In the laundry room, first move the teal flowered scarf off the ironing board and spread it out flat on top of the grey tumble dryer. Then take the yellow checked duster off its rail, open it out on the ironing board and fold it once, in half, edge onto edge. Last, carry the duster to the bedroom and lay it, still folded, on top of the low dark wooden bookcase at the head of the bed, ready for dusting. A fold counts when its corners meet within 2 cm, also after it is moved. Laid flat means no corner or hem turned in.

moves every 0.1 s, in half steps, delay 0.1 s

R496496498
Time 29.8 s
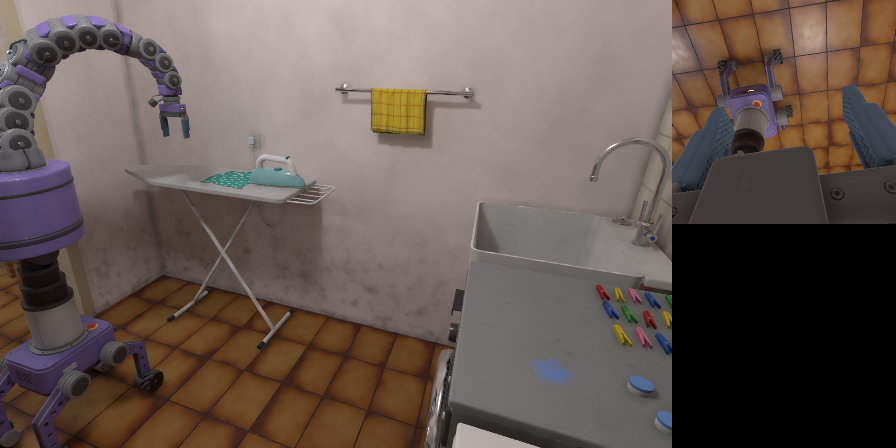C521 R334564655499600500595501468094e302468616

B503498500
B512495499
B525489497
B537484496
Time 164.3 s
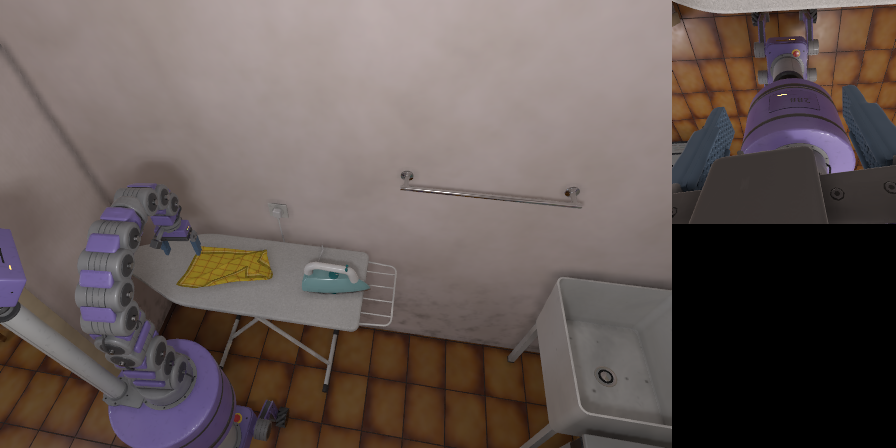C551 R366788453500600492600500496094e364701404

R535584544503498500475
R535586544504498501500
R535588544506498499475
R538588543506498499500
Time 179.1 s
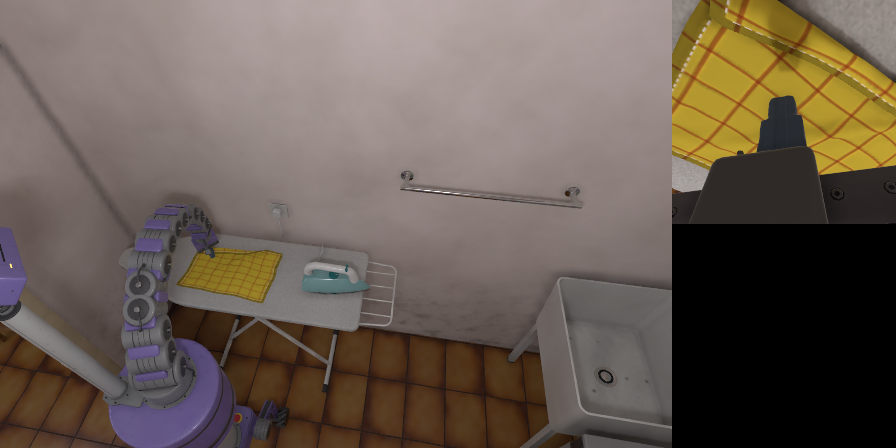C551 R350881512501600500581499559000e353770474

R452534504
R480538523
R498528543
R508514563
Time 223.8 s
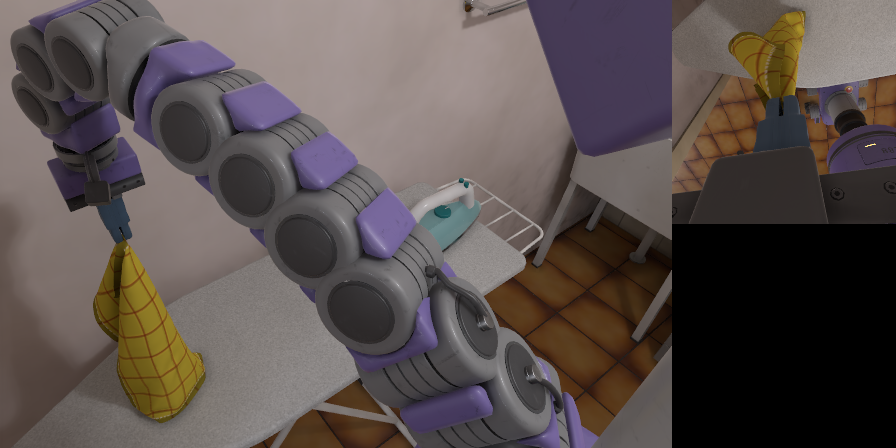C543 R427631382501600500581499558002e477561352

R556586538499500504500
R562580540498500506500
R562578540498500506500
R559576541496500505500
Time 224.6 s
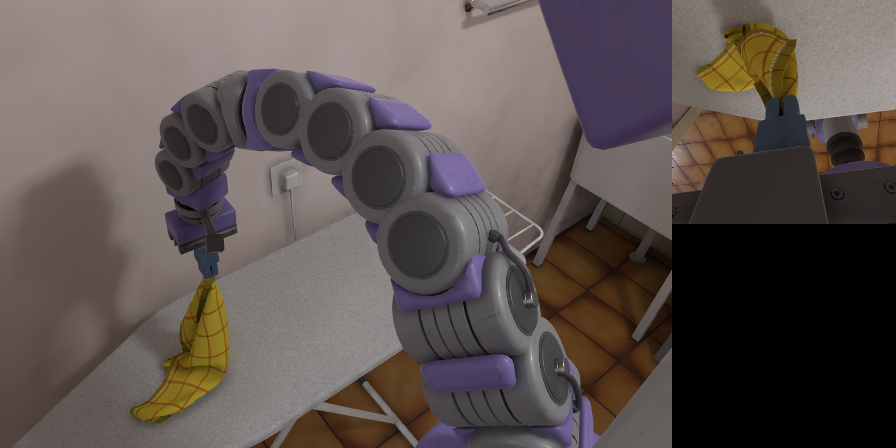C543 R451668399494600496581507558002e496571373

R564568545495500509500
R567570544495500509500
R567568544494500511500
R567566544492500510500
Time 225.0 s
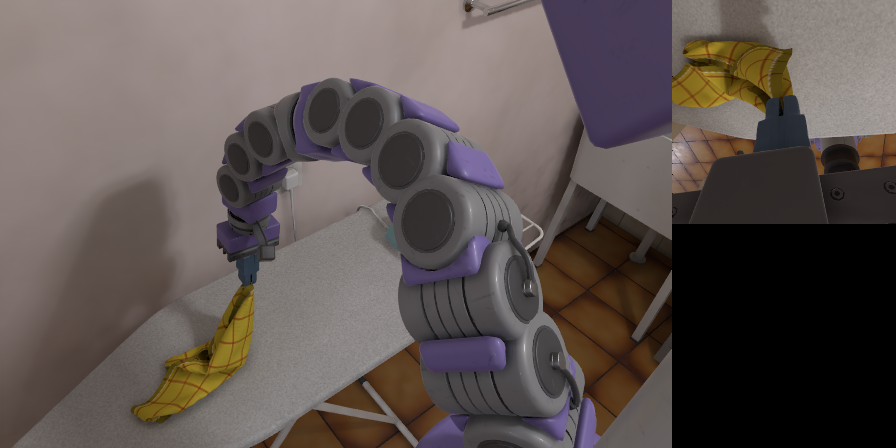C543 R464684409488599492580515558002e507581385

R569566545492500510500
R568566547494500511500
R569564545494500511500
R570562546493500512500e545560545
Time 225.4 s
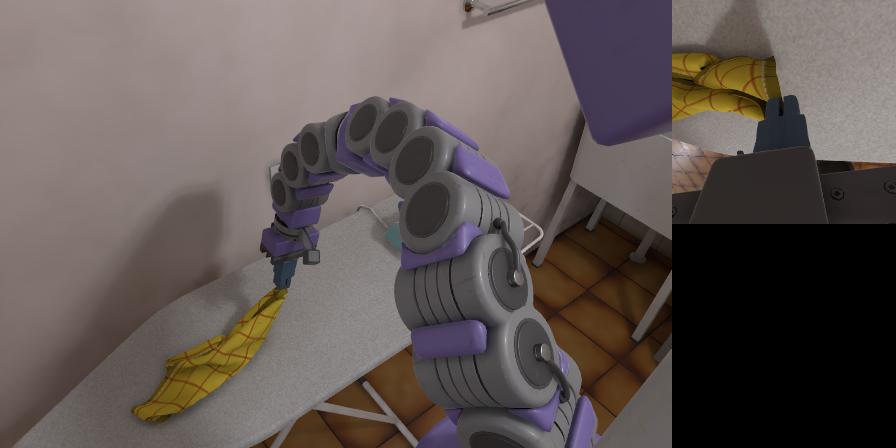C543 R478699419480597485579525557002e520594396

R572560548491500514500e541556550
R569556549490500515500e534566547
R566554546490500515500e531568544
R561544542494500511500e525556541
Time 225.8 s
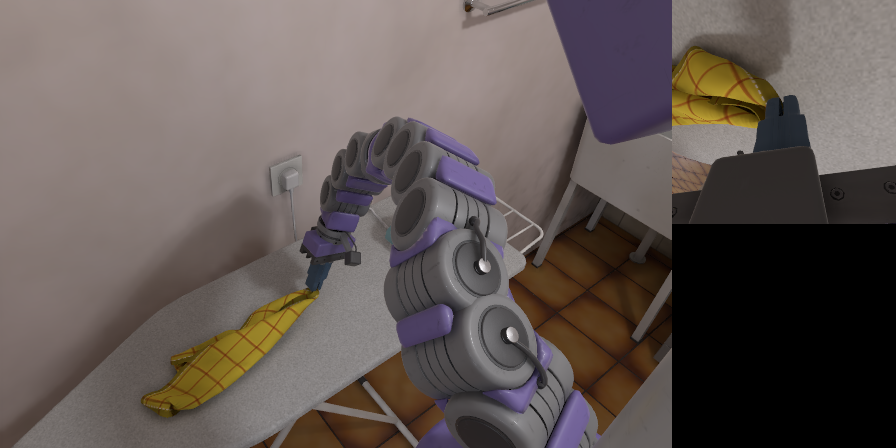C543 R495714431469592477575539554002e531611408

R555534536495500507500
R551524534
R548516533
R538514523500500500500
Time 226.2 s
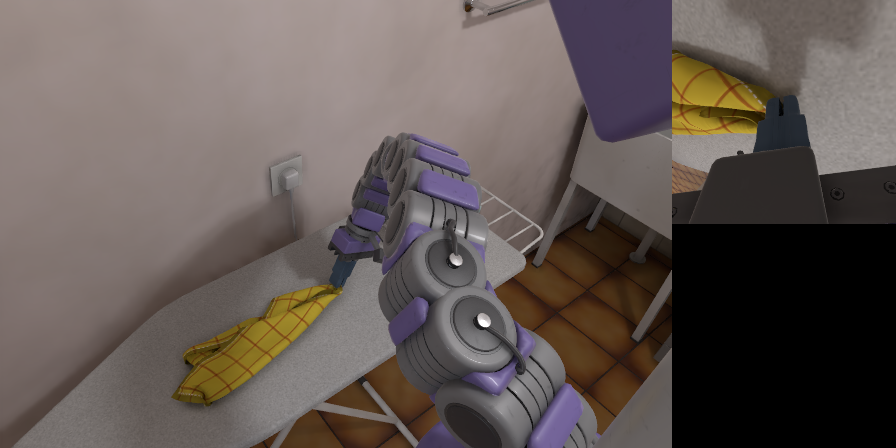C543 R505720438466591475574542553002e535618413

R525508518
R512504507
hold
hold
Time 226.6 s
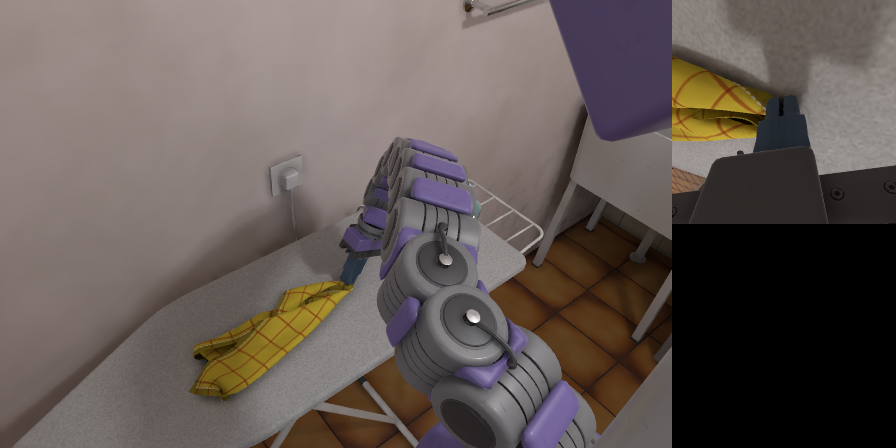C543 R510722442466591475574542553002e537623415

R501496496500500500510
R501496498500500500508
R501496498
hold
R501498496500500500508
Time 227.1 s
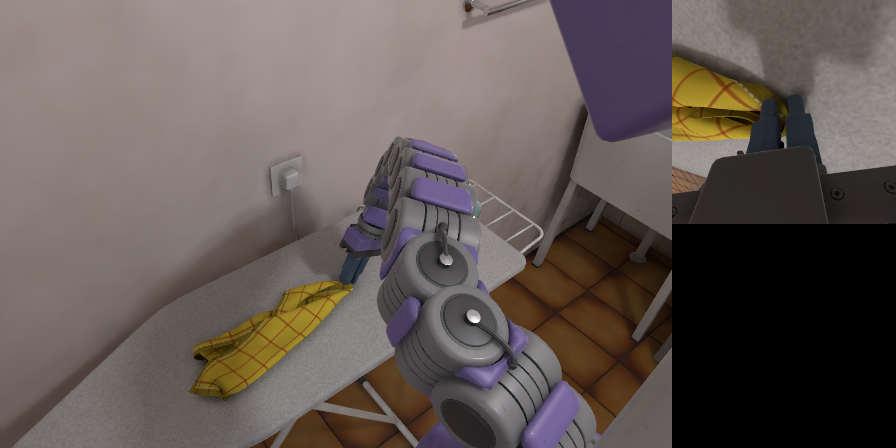C543 R510722442466591475574542553010e537622415

hold
R501496498
hold
hold
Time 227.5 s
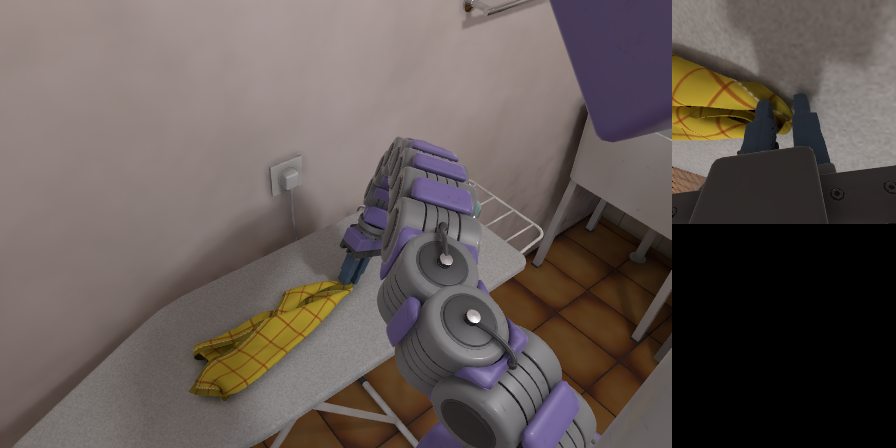C543 R510722442466591475574542553018e537622415

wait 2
R499486497
R499470497
R500442494
R502418490500500500507
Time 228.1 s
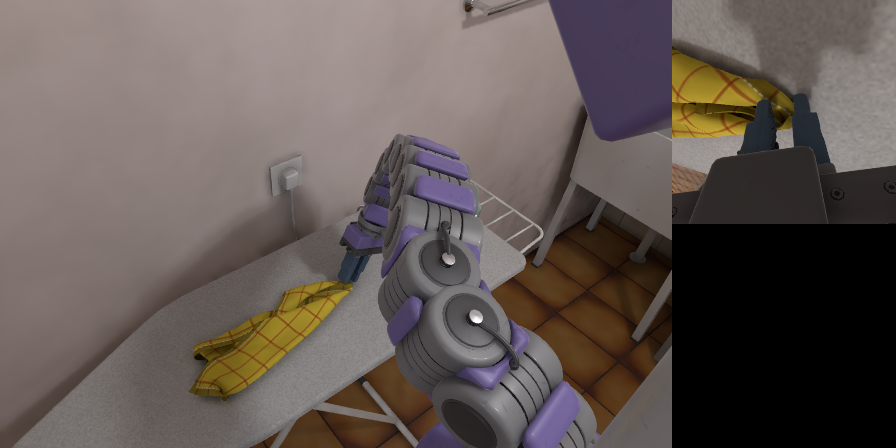C543 R510719442466591475574542553018e537620415

R500412478503500499500e514436467
R499420463502498494500e519430467
R495422451504496491508e529418468
R499420446503496491500
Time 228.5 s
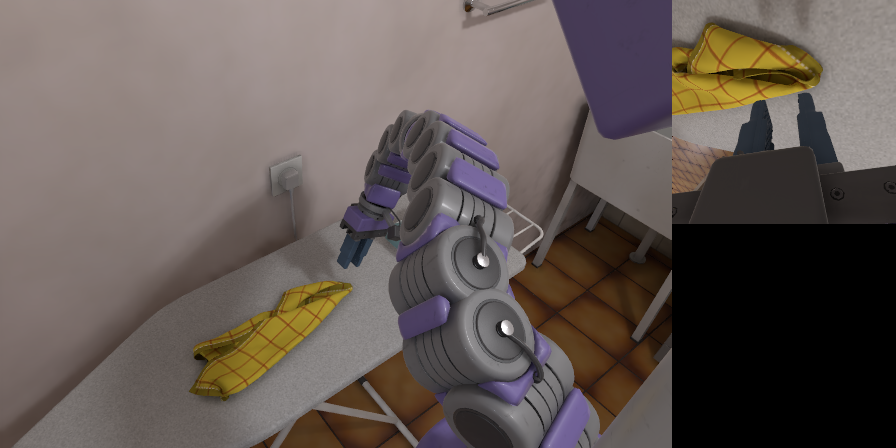C543 R509702437467592477574540554025e542605409

R498418442503496491507
R496414437504496491500
R495410434504496489508
R496410432504496489500
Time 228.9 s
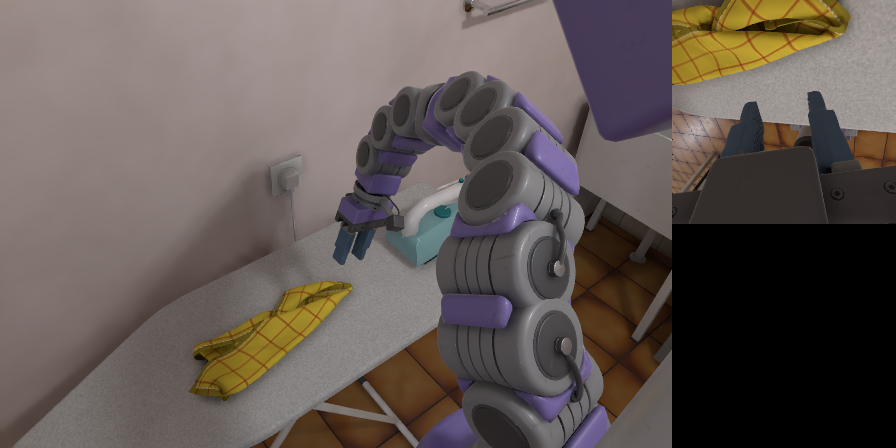C543 R508685426475594479575533557040e550587400

R496412432504496491507
R493410433505496491500
R494410431504496491508
R493410433504496489500
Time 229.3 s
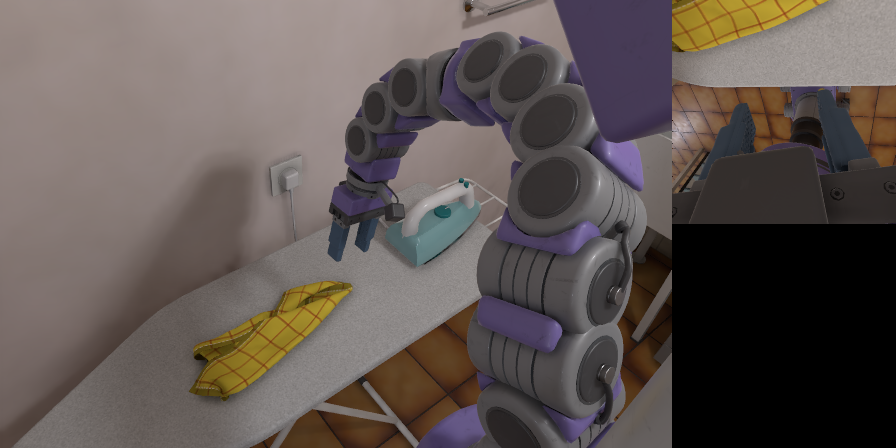C543 R508666412483597483575524561055e551568387

R493412433504496489507
R494412431504496491500
R494408431504496491508
R494410431504496491500
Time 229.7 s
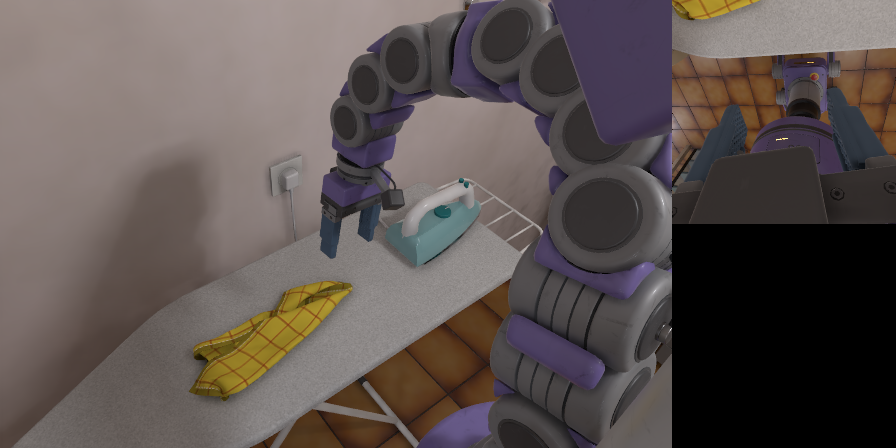C543 R507648398491599487575515564070e549553371

R493410433504496489507
R493410433502496490500
R493410433502496490507
R495418438504496491500
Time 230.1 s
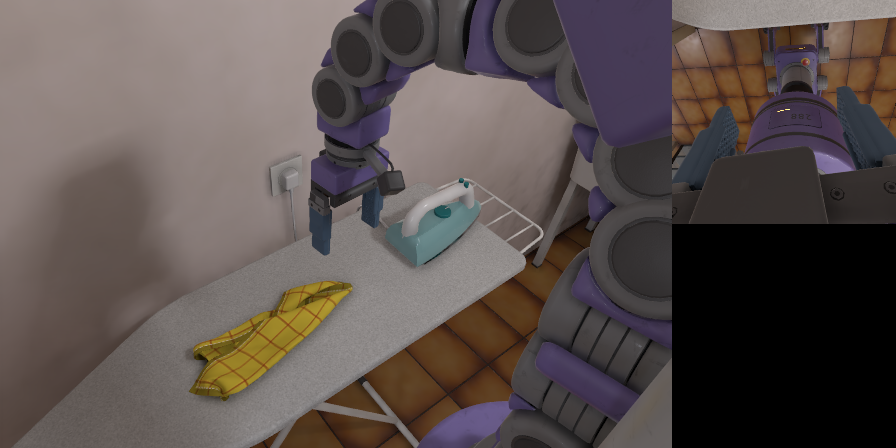C543 R505629384499600491574507567085e547541355

R495430445504496491500
R496448460
R498468476500498496500e499490487
R499484491e498498499
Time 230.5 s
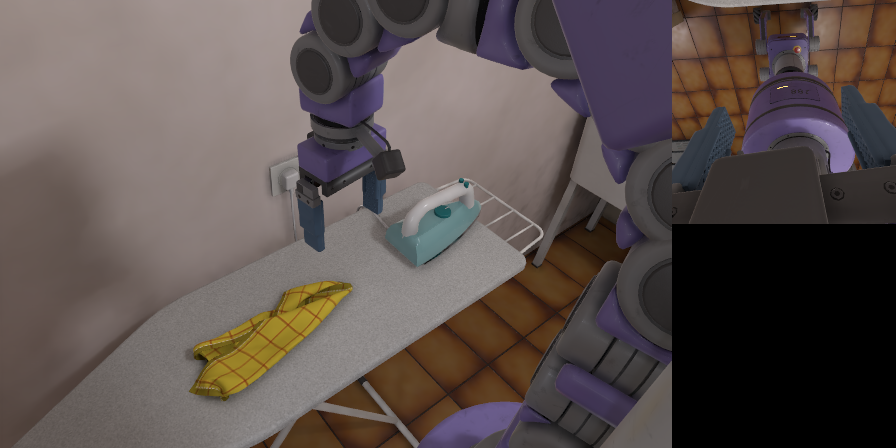C543 R505614373505600494573500568092e546533342

hold
hold
R503498497
hold
hold
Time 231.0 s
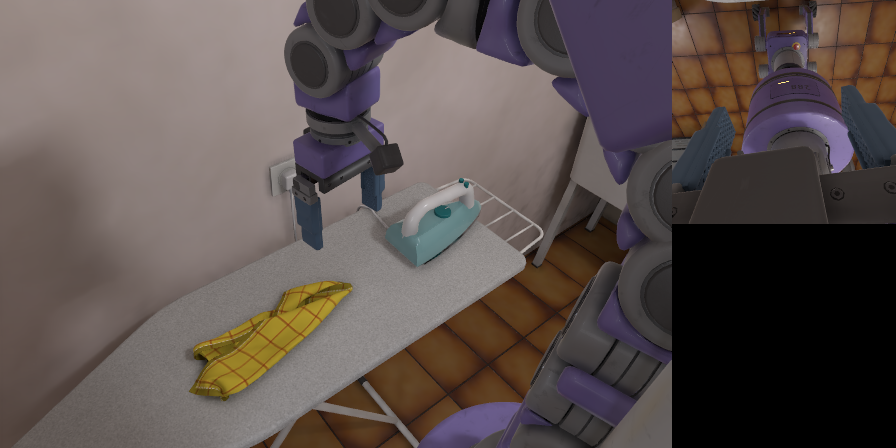C543 R504612372506600494573500569092e546533342

R504498500
hold
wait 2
R499508502500504500500
R493520506500510500495
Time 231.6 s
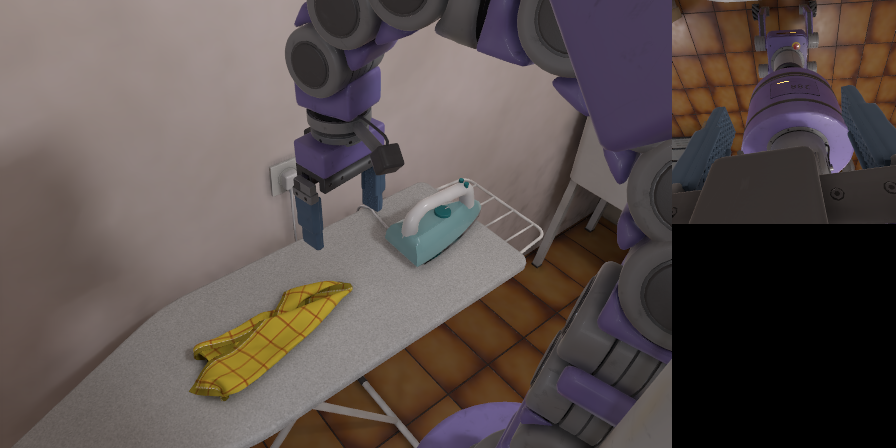C543 R504612372506600494573500569092e546533342

R482538513502520501500
R474554518504528501493
R467566520504532501500
R466574522501536503494
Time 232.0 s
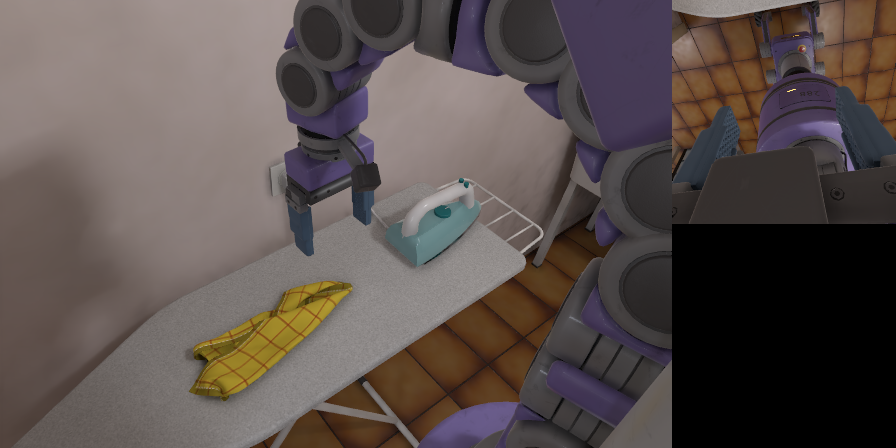C543 R500623375506600494583499556081e537537346

R466578523501538503500
R463576525504538501494
R463576525504538501500
R463576525504538501493
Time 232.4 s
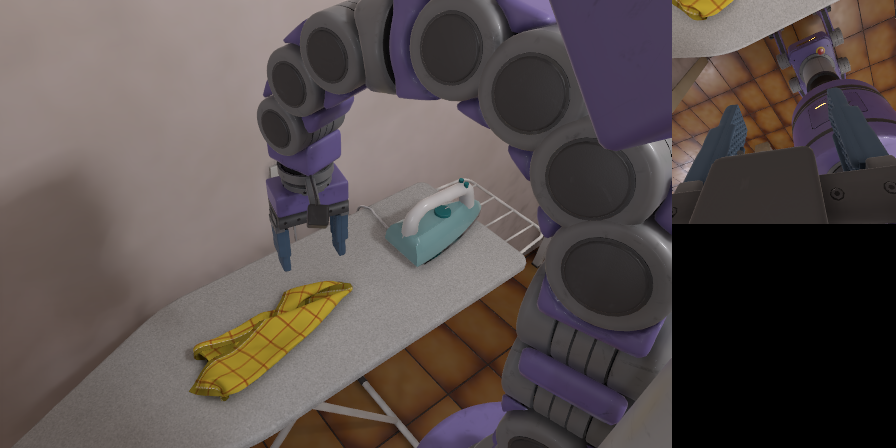C543 R493638380504600494594498534068e528543351

R463574525505538504500
R466576523504538501494
R466576523504538501500
R464578523504538501494
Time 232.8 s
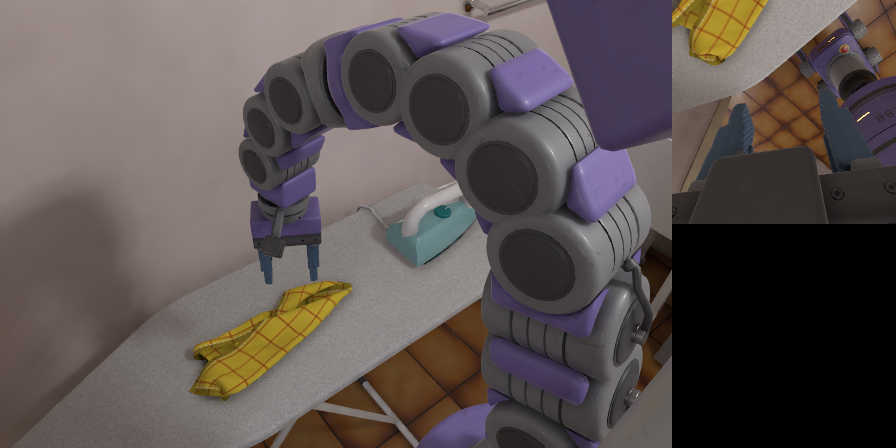C543 R484654385503600495600498507055e516552358

R463578525505538504500
R466578523503538503494
R465578525504538501500
R465576525504538501493
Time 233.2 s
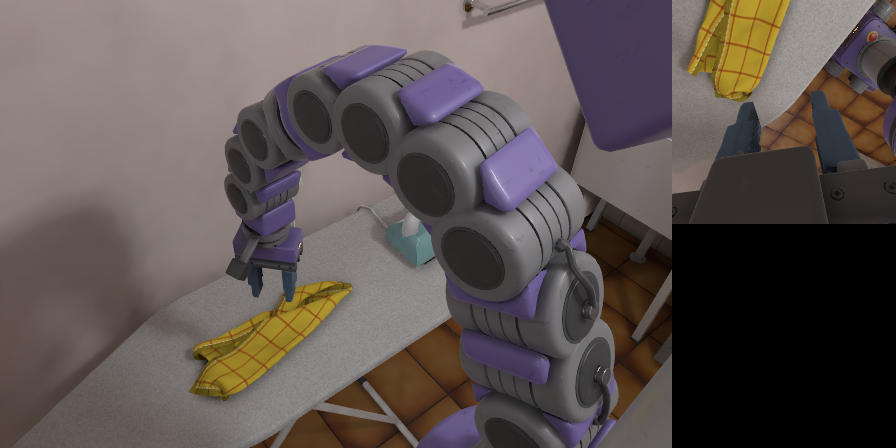C543 R476672391501600496598498479043e503563364

R465576525503536503500
R465574525505536504494
R466576523504538501500
R469574520504536501500
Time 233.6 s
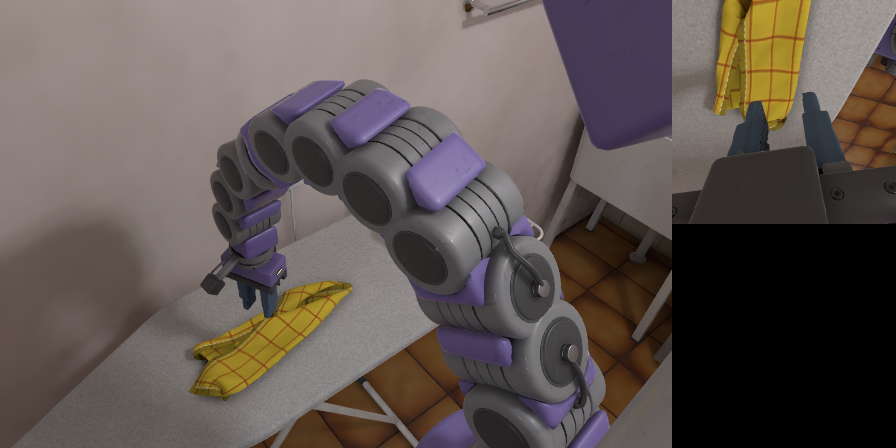C543 R469689396501600498588498453030e492577370

R477570515503528503500
R485562511503518503500
R493560506
R496558505
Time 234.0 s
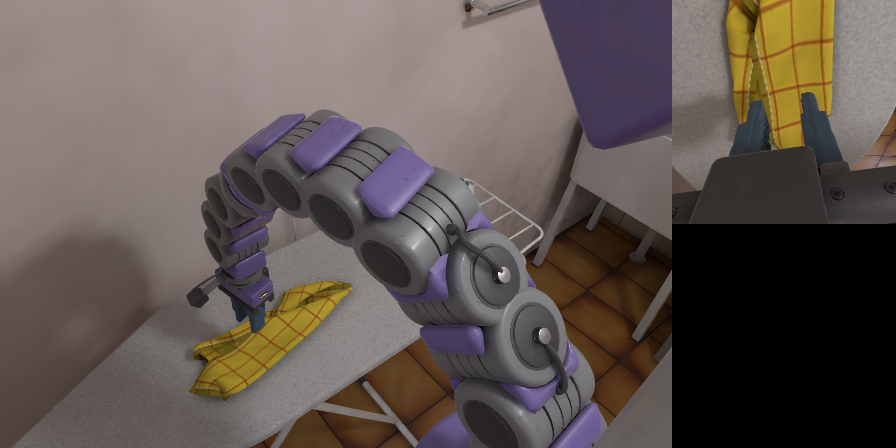C543 R463705399501600499577499436030e485591375

R497558501
R501558498
R502548501
R502532501
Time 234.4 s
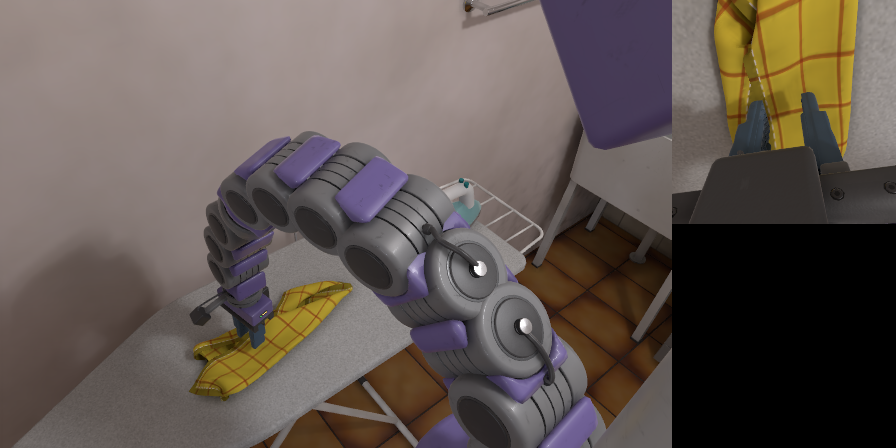C543 R462718400500600500576500435030e481602378

R503514499
hold
hold
hold
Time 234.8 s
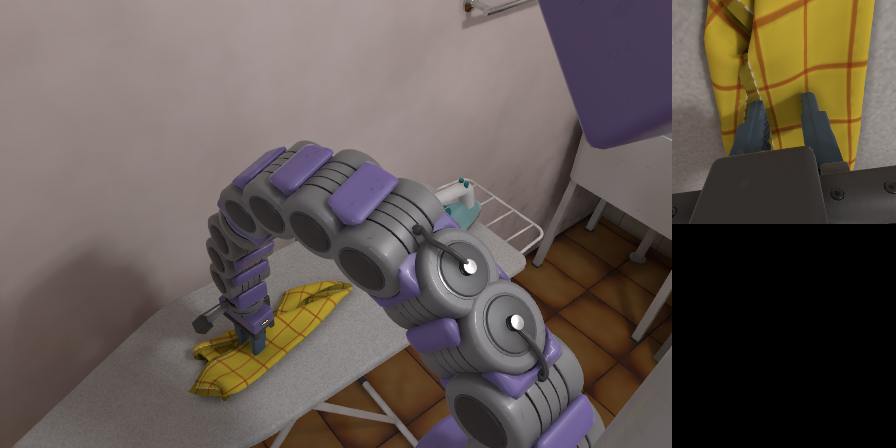C543 R462723400500600500576500435030e481605379

R503498499
hold
R503500499
R502502501
R502502501500500500497
R503502499500500500508
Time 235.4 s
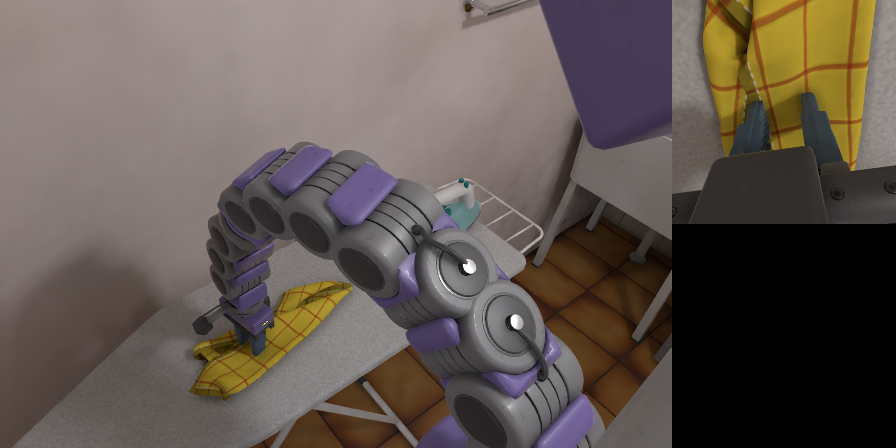C543 R462723400500600500576500435030e480606380

hold
R503500499
R502500501
R504500501500500500495
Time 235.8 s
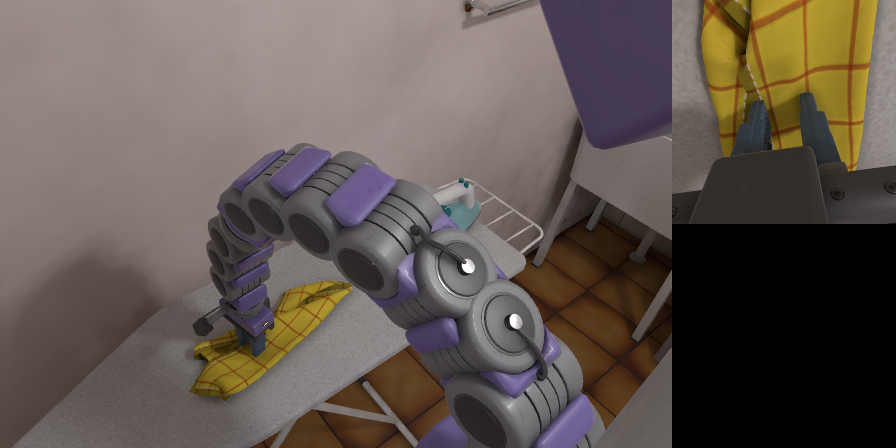C543 R462724400500600500576500435028e480607380

R503500499
R503502499500500500497
hold
hold
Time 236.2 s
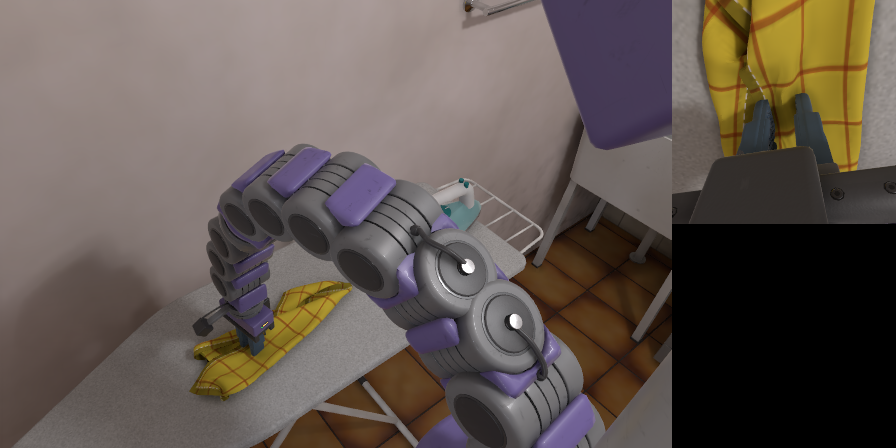C543 R462724400500600500576500435021e480607380

hold
R503502499500500500496
hold
R504502500
hold
R503502499498500499494
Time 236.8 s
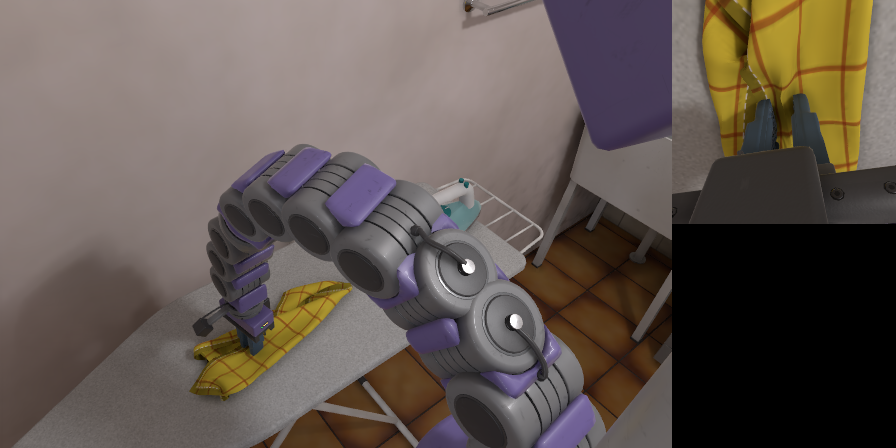C543 R462724400500600501576501435017e480607380

hold
hold
hold
R504502500500500500496
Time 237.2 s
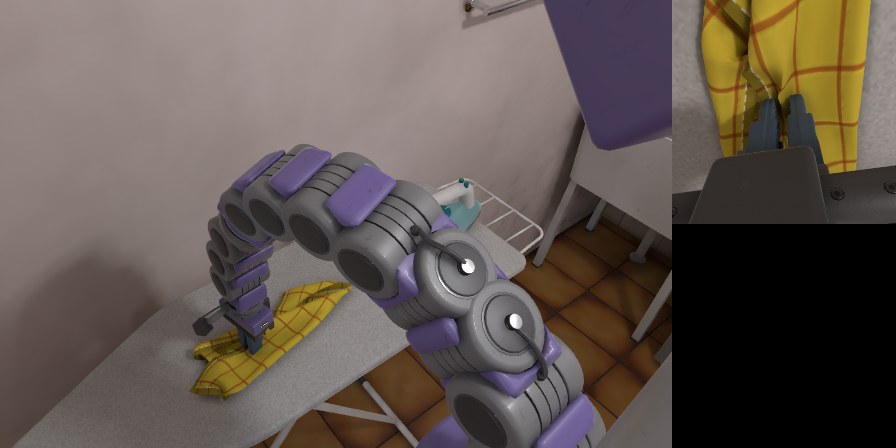C543 R462724400500600500576500435012e480607380

hold
hold
hold
R505502498500500500495
hold
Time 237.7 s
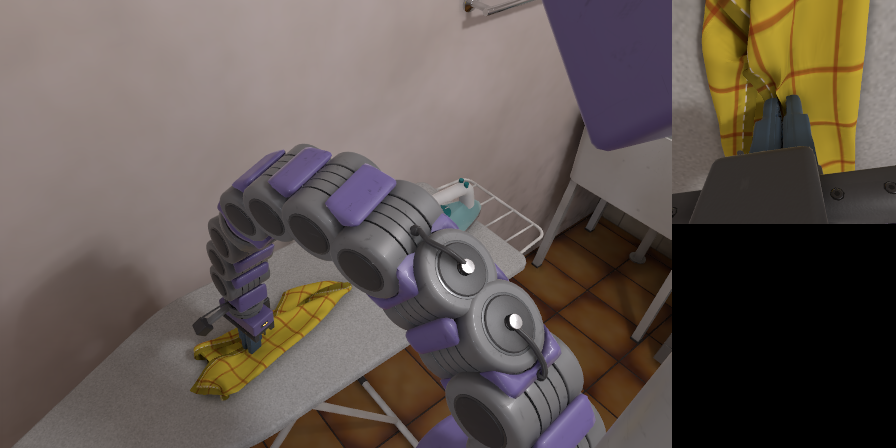C543 R462724400500600500576500435006e480607380

R503502499
hold
hold
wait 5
R503488499
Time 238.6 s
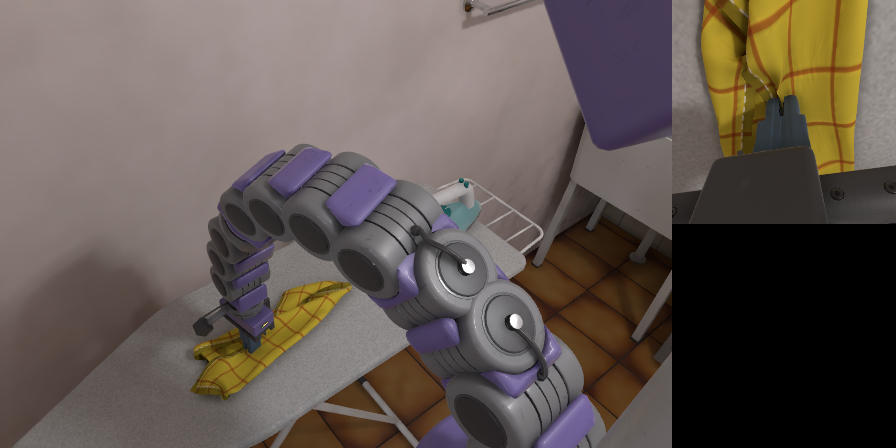C543 R462724400500600500576500435002e480607380

R505476498
R508452496
R511430493
R515418489
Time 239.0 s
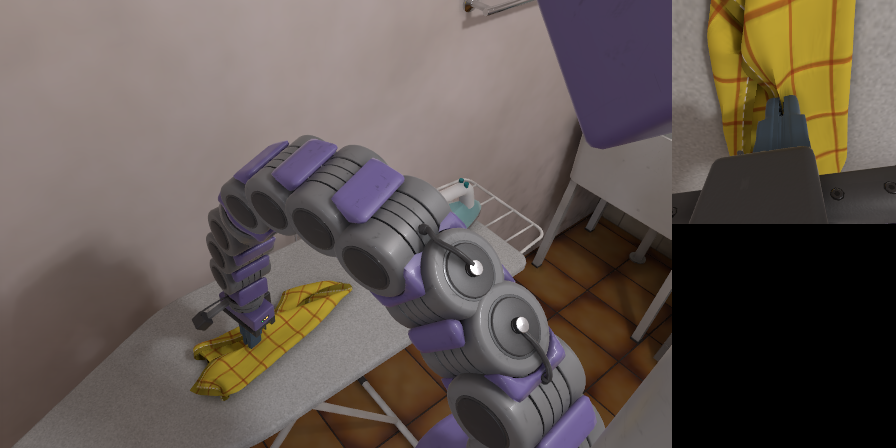C543 R463717400500600500576500435002e481602378

R522418482503500503500
R536442471506500507500
R548468463509500510500
R555506456508500512500
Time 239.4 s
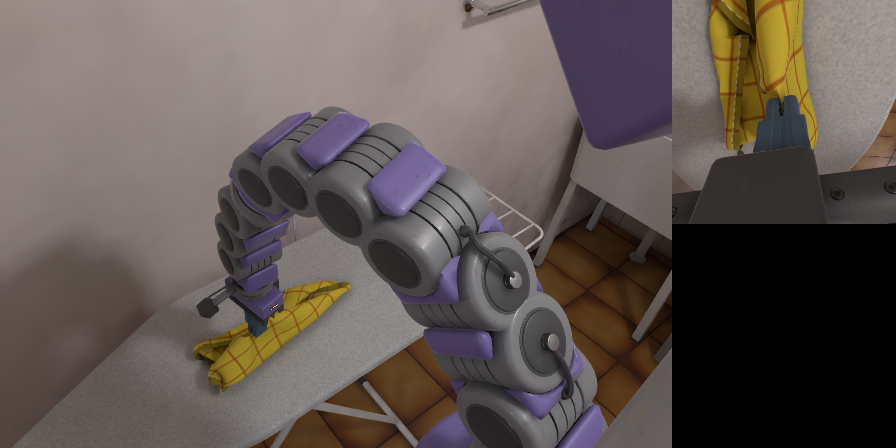C543 R469704395496600504576506435002e488588372

R552534458510500514500
R547552460512500513500
R543556465512500513500
R537554469510500512500
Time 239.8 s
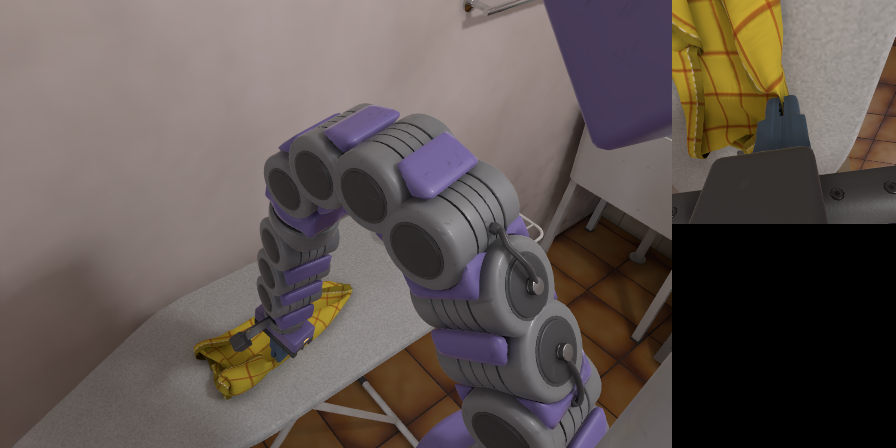C543 R479712386486598511575518436002e496589370

R531550473507500509500
R522538482
R518524487503500503500
R509510493
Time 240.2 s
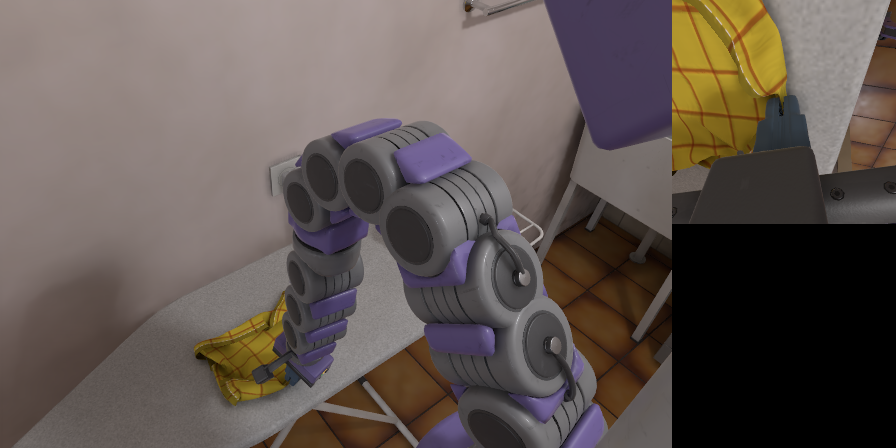C543 R484722381481597516574525437002e501600375

hold
hold
hold
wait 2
R502498501
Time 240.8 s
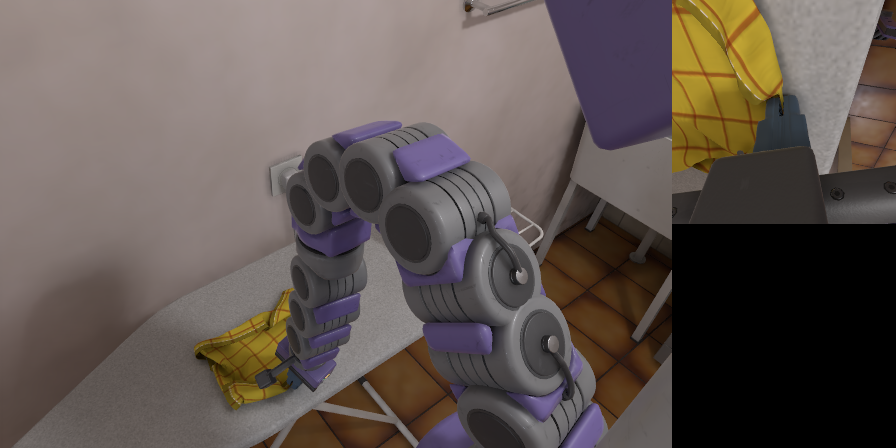C543 R485723380480597516574526437002e502602376

R501498503
hold
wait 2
R503498499500500500510
R503498499500500500508
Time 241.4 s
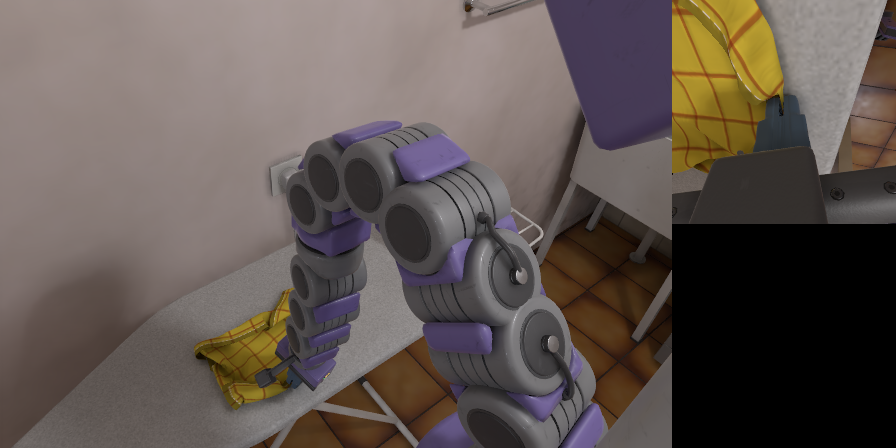C543 R485723381480597516574526437002e502602376

hold
hold
R502496501500500500508
hold
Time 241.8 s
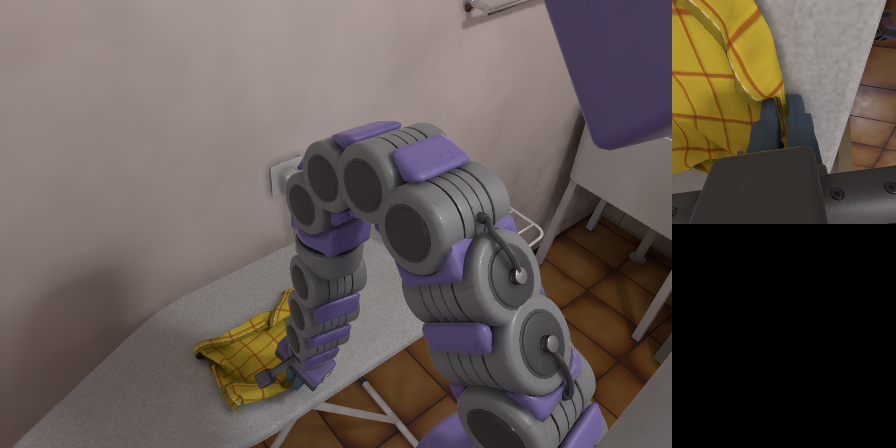C543 R485723381480597516574526437010e501602376

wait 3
R503498499
R503490499
R503478499
R503456499
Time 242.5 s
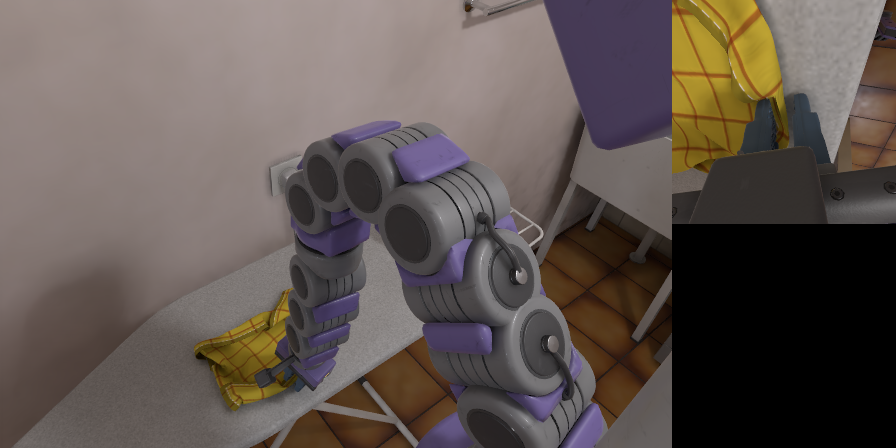C543 R485722381481597516574525437018e501601375

R503432499
R506414496500494500505
R510408491499482497500
R516412487498472493509
